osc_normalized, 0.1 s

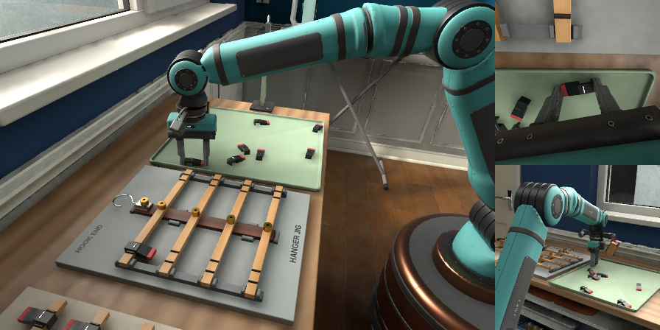R 935 80 18, 0 0 -100, 99 13 0, 49. Base. Camera 738 764 467, 7 -83 -55, -99 -12 4

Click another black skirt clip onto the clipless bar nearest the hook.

[0.000, 0.000, 0.016, 0.000, 0.000, 0.000, 0.29, 0.000, 0.000, 0.000]
